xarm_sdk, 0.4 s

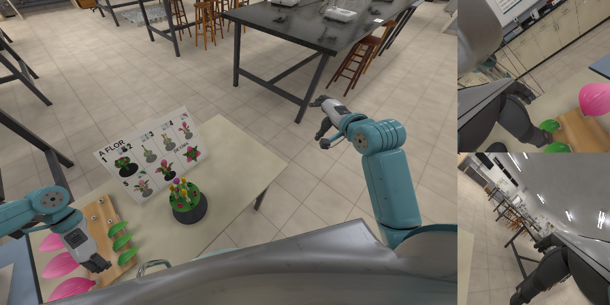R 442 -400 1146, 47 -9 -88, 87 -15 48, 96, tips 15 -12 123, 21 106 124, 4 106 125. L 238 363 944, -6 14 -99, 81 59 3, 74, tips 15 -3 124, 22 -91 125, 4 -91 125. Base. Head -13 53. Camera 94 -17 1538, 58 -14 -80, -23 -97 0
right.set_servo_cartesian([442.1, -399.7, 1145.9, 151.6, 0.4, 79.9])
right.set_gripper_position(850)
right.move_thumb(15.0, -12.0, 123.1)
right.move_index(21.2, 105.7, 124.2)
right.move_middle(4.0, 106.3, 125.3)
left.set_servo_cartesian([237.7, 362.6, 944.3, 178.1, -8.6, 126.2])
left.set_gripper_position(654)
left.move_thumb(14.9, -2.5, 124.1)
left.move_index(21.5, -91.3, 125.1)
left.move_middle(3.8, -91.4, 125.5)
base.move(0.0, 0.0, 0.0)
head.move(-13.1, 53.4)

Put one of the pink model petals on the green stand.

right.set_servo_cartesian([442.2, -399.8, 1145.9, 151.6, 0.4, 79.9])
right.move_index(21.2, 105.6, 124.3)
left.set_servo_cartesian([190.2, 435.1, 888.7, 180.0, -13.9, 116.9])
left.set_gripper_position(660)
left.move_thumb(14.9, -2.9, 124.5)
left.move_index(21.5, -91.4, 125.1)
left.move_middle(3.8, -90.9, 125.4)
base.move(0.0, 0.1, 0.0)
